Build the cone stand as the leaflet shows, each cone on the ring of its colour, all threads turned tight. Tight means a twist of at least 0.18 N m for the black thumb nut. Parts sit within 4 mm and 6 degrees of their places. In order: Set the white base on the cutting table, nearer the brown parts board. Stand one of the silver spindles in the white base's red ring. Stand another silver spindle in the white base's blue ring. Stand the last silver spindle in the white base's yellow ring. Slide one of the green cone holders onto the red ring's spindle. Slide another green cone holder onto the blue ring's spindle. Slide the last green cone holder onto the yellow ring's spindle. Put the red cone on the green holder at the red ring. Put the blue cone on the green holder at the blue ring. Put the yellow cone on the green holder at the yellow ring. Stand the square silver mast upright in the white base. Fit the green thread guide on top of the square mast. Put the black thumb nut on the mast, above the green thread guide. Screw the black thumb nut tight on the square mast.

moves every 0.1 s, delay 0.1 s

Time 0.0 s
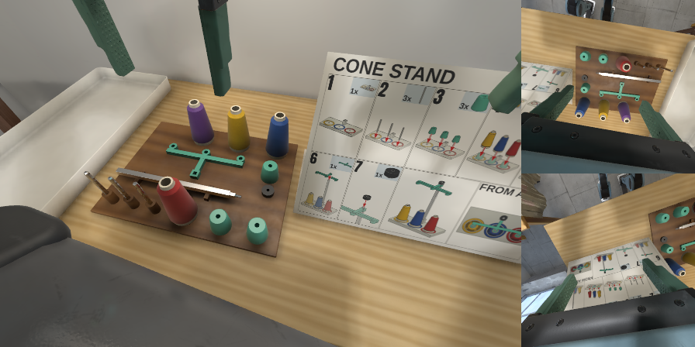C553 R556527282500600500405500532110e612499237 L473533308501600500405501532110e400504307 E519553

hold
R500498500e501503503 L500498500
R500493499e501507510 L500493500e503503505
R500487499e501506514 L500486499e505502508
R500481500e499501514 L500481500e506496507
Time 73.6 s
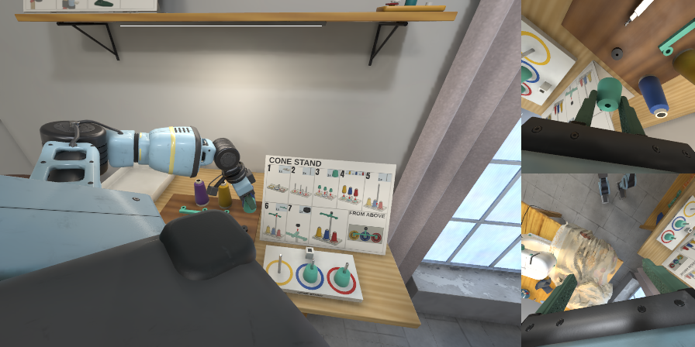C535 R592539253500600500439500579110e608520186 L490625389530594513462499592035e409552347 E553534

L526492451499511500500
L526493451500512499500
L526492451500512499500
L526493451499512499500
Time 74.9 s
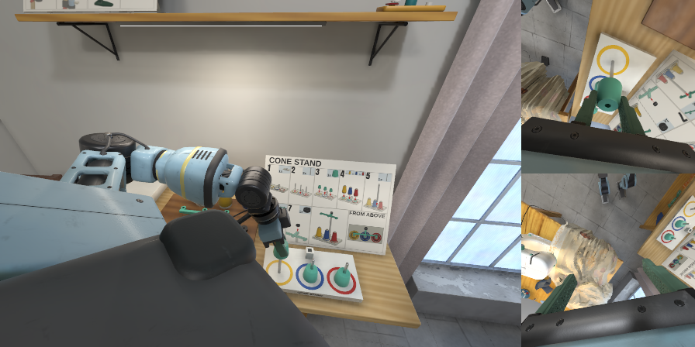C535 R592539253500600501439500579110e608519186 L513625347534594501498500600035e419560352 E553534

L500504502
L499508501499500499500
L500511501
L500516501500500500500
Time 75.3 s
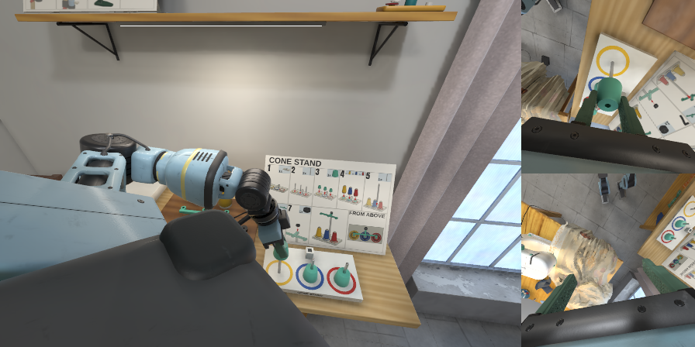C535 R592539253500600501439500579110e608520186 L513628347535594500498501600035e418560352 E553534

L500521500e505504502
L500527499
L500532500
L500533499
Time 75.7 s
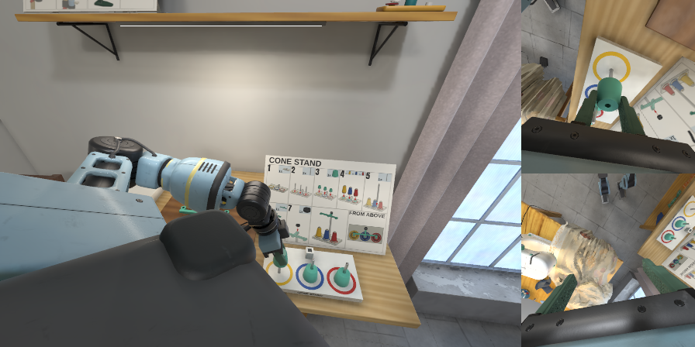C535 R592539253500600501439500579110e608520186 L513637347535594500498500600035e420562353 E553534

L500527500
L500519500
L500513500
L500507500
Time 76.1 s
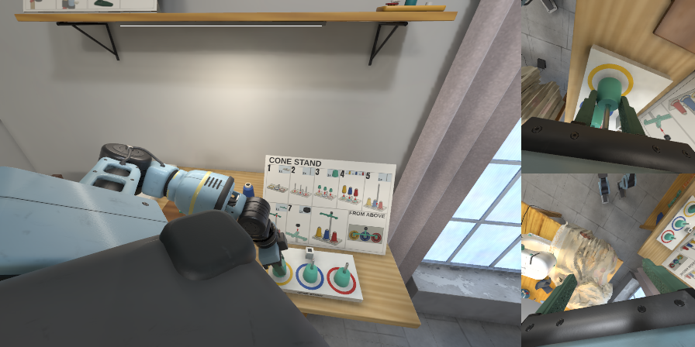C535 R592539253500600501439500579110e608520186 L513648347535594500498500600035e423567353 E553534

hold
hold
hold
L500500500500500500538
hold
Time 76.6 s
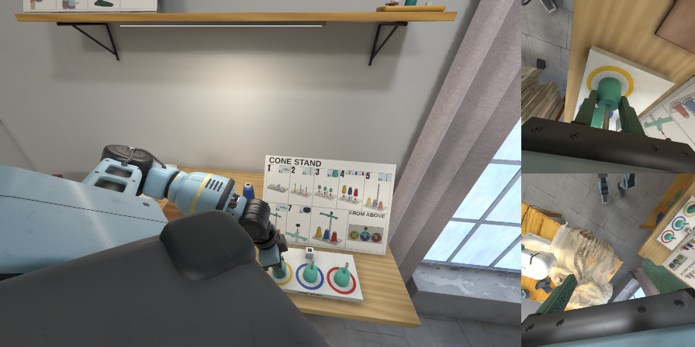C535 R592539253500600501439500579110e608519186 L513649348535594500498500600035e423568353 E553534

hold
L500500500
hold
hold
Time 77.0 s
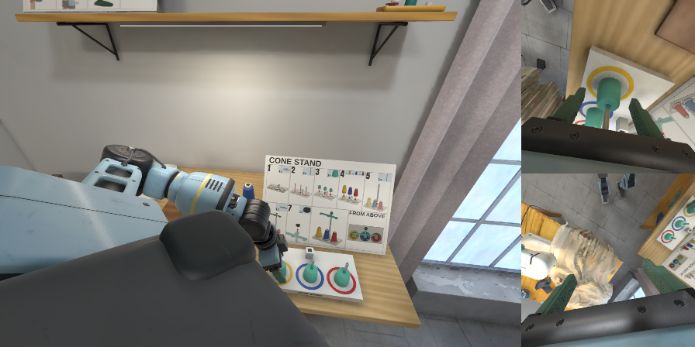C535 R592539253500600501439500579110e608520186 L513649348535594500498500600073e423568353 E553534

L499498500
L495485500
L489470501
L484459501499499501500
L481457501499497501500
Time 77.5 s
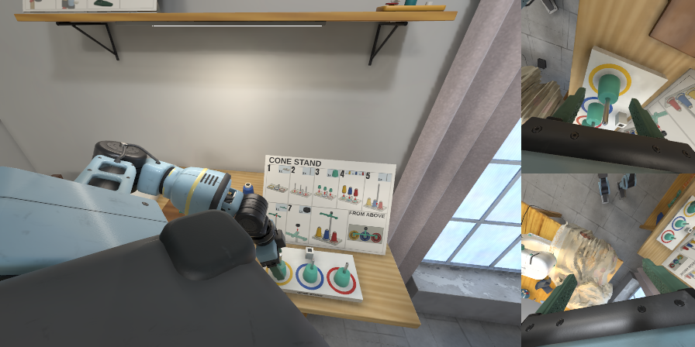C535 R592539253500600501439500579110e608519186 L510643348535594500498500600073e419564352 E553534

L472463506497492504500
L463474511495487506500
L456486515495484507500
L453493518495484507500
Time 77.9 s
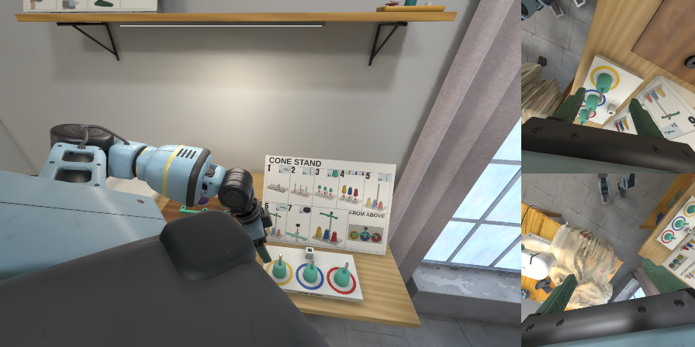C535 R592539253500600501439499579110e608520186 L499627350530595500487504599073e409552347 E553534

L452496519496484507500
L451496520496484508500e480481480
L452497519497484508500e481484480
L452496520497484507500e484484481
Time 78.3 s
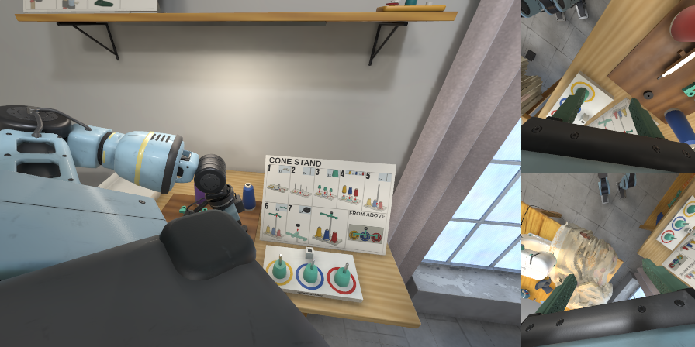C535 R592539253500600501439499579110e608520186 L478625358520598500463507593073e399542339 E553534

L452496519498484507500e487484482
L452496519498484507500e489486483
L452497519498484507500
L454496519499484507500
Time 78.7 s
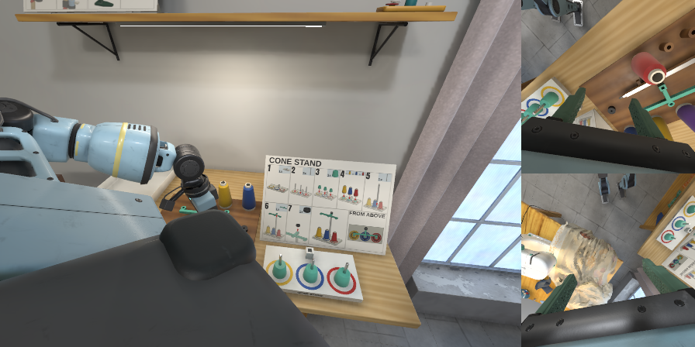C535 R592539253500600500439500579110e608520186 L457623366510600500441506581073e392535330 E553534

L462502515500486507500
L474508510500489505500
L487507505500494503500
hold
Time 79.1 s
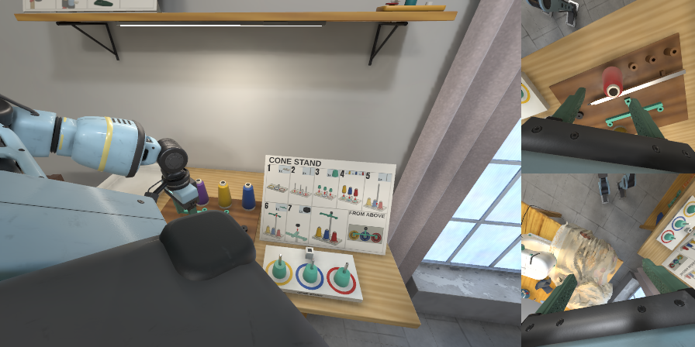C535 R592539253500600501439500579110e608519186 L441624372501600500425501567073e391531327 E553534

hold
hold
hold
L501515501
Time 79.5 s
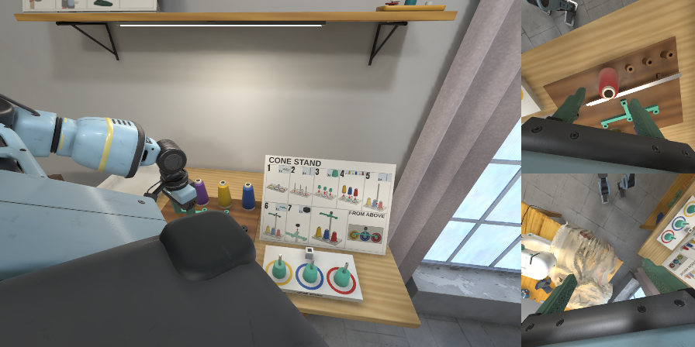C535 R592539253500600501439500579110e608519186 L440624372500600500424500565073e391531327 E553534

L501529502
L501535502
L500530501
L500518500
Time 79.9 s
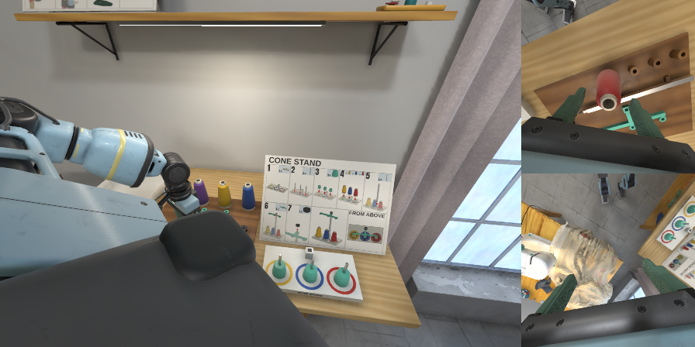C535 R592539253500600500439500579110e608519186 L440636373500600500424500565073e393535331 E553534

L500506500
hold
hold
L499500500500500500464
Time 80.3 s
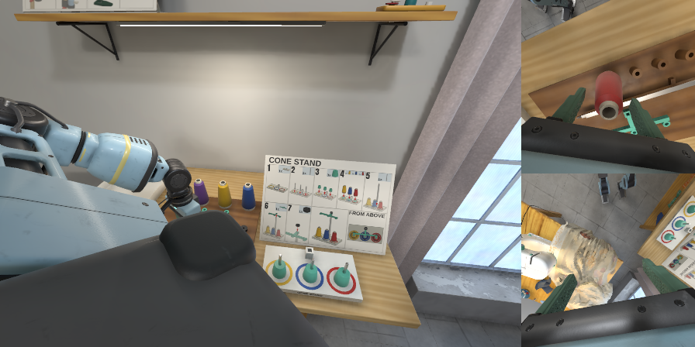C535 R592539253500600501439500579110e608519186 L440639373500600500424500565073e395537333 E553534

hold
L500500500
hold
hold
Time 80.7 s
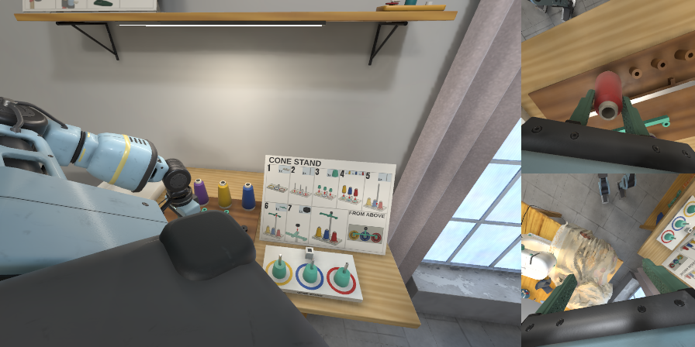C535 R592539253500600501439500579110e608519186 L440639373500600500424500565044e395536333 E553534

hold
L500497500500500500493
L501482500e493497492
L504465499500501500500e491490487
L513455496500502500500e493490488
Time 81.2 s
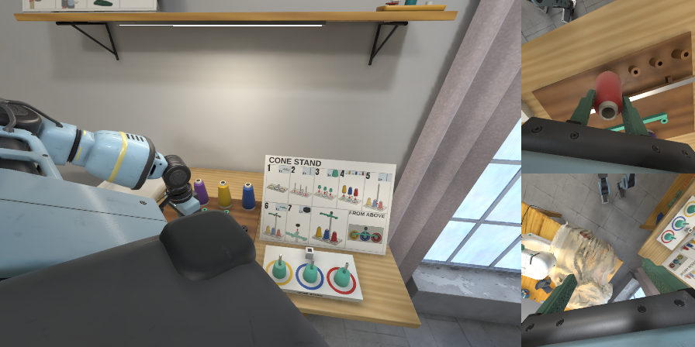C535 R592539253500600501439500579110e608520186 L441634373500600500424500565043e394536332 E553534

L525455493500503500500
L538464490500503500500
L548477487
L553488486499502500500
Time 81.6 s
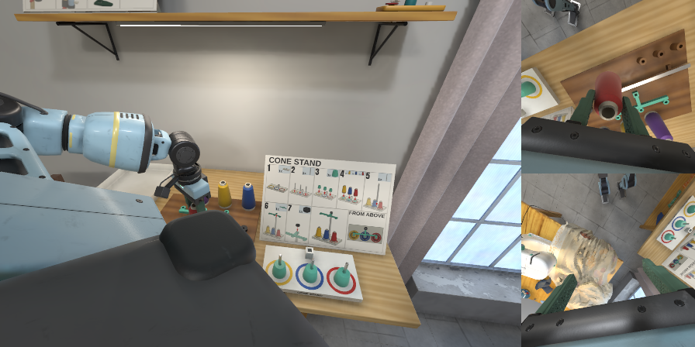C535 R592539253500600501439500579110e608519186 L453617370500600500427500568043e392533330 E553534

L556491485499503500500
L555493485500503500500
L555493485500502499500
L555493485500502499500
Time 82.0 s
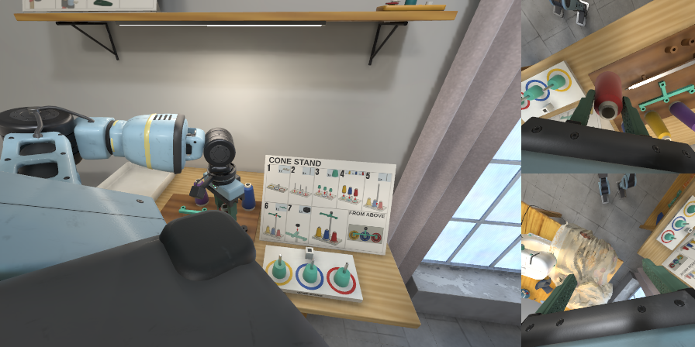C535 R592539253500600500439500579110e608519186 L476613363499600500430500571043e402543342 E553534

L554493485500503500500
L555493485500503500500
L555493485500502500500e554528521
L555493485500502500500
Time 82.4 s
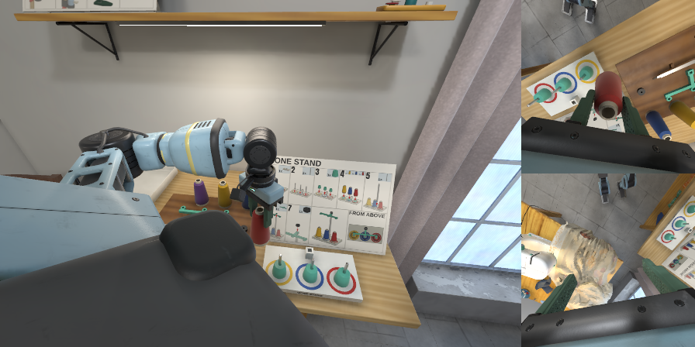C535 R592539253500600500439500579110e608519186 L500610357500600500432500574043e421559353 E553534

L555492485500503499500
L554494484500503499500
L555493484500503500500
L555493484500502500500e559502501
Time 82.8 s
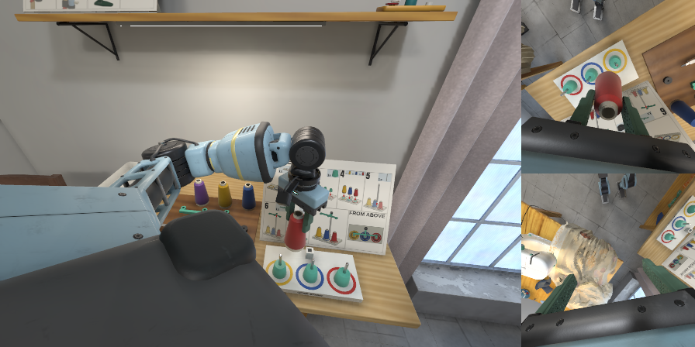C535 R592539253500600500439500579110e608519186 L524607350500600500435500576043e446568359 E553534

L555493485500502500500e557493498
L554494485500503499500e554488495
L552498485500503499500e550488492
L539510489e536497492
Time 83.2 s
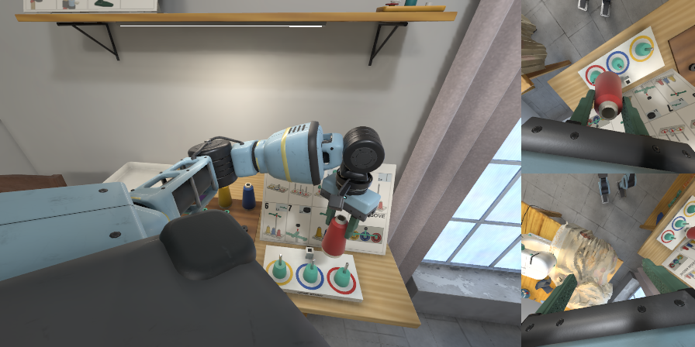C535 R592539253500600500439500579110e608519186 L547605344500600499438500578043e471567358 E553534

L523520494500502499500
L509518498
hold
hold
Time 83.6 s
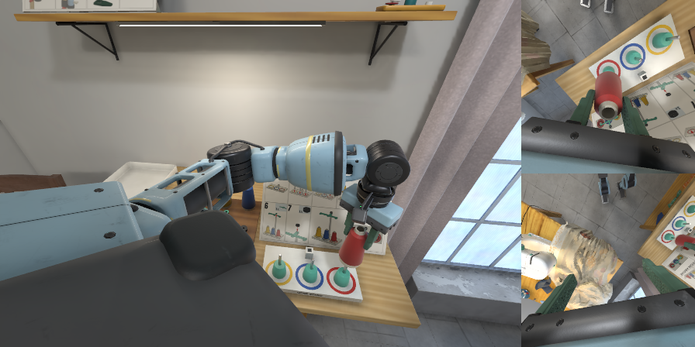C535 R592539253500600500439500579110e608519186 L556610341500600499440501580043e481567355 E553534

hold
L500503499500500501500
L499509499
L499522500
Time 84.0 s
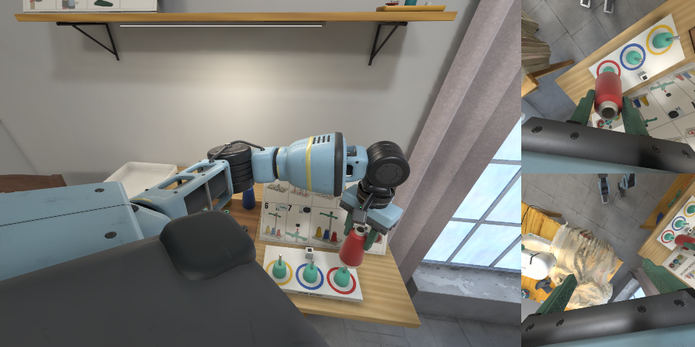C535 R592539253500600501439500579110e608519186 L556611341500600499440500580043e482567355 E553534

L499534500
L499540500
L500537500
L501530500
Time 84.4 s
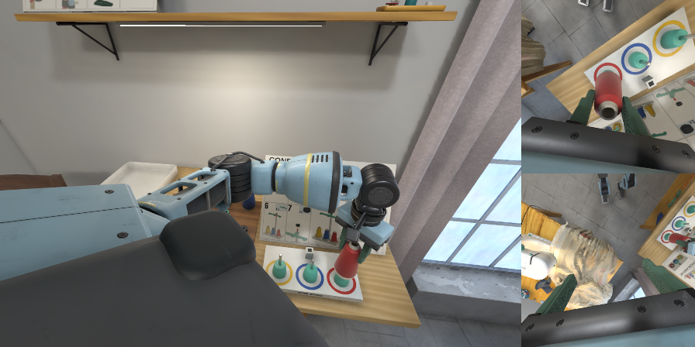C535 R592539253500600500439500579110e608520186 L556625341499600499440500580043e481573354 E553534

L500524499
L500517500
L500511500
hold
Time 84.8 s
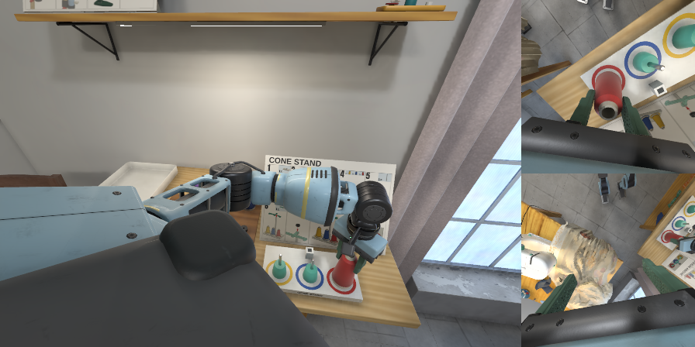C535 R592539253500600501439500579110e608519186 L556635341499600499440500580043e480578353 E553534

L500501500
hold
hold
L500501500500500500531
hold
